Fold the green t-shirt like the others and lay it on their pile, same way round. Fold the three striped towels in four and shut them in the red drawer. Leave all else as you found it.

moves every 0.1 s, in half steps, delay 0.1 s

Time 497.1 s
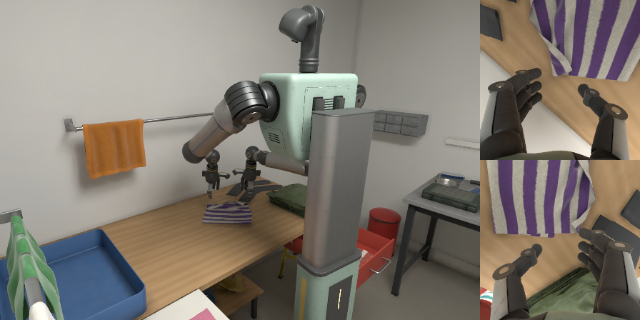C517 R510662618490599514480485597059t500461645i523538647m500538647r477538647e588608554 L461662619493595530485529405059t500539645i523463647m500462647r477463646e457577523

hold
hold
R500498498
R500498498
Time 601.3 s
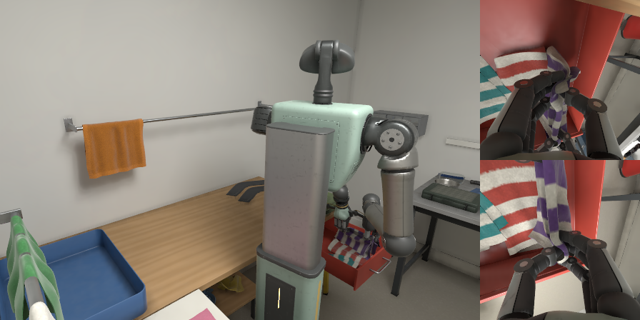C517 R662697560524594525572466561000t500497641i523504644m500515647r477499642e632636457 L639698586527594519570467563001t500505641i523498643m500486648r477495645e573580604

R486520484506500492500e516494480 L484518490506500492500
R486520484506500494500e516494482 L484518490506500494500e482526498
R488520484506500494500e516494484 L484518490508498494500e478530498
R488520484506500494500 L484518490508498492500e478530498
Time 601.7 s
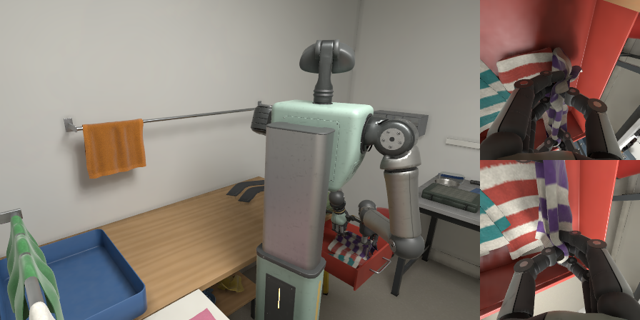C517 R659701557528591529570459559000t500497641i523504644m500515647r477499642e636634452 L636703583532592523568461562001t500504641i523498643m500486648r477495645e570584604

R488520486504500494500 L484516490506500492500e480526498
R488520484504500494500 L484516490506500494500e482524496
R490516486504500494500 L484514492506500494500e484524494
R490516486504500494500 L486512492506498494500e484520496
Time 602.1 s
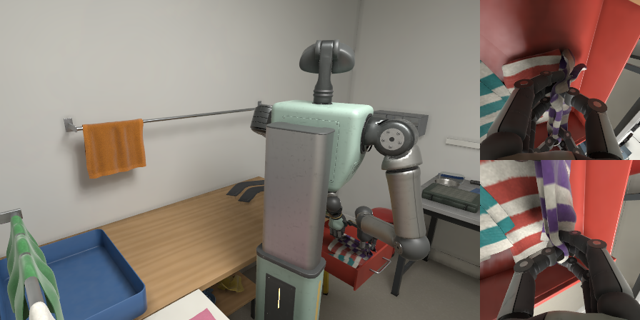C517 R656705555532589533568454558000t500497641i523504644m500515648r477499642e638633449 L634706581536589527566455560001t500505641i523498643m500486648r477495645e566590603

R490516486 L486512492e490516496
R492514486502500496500 L488512494504500496500e496512496
R492512488 L490510494504500496500e492512496
R494512490502502498500 L490508494504500498500e490514496
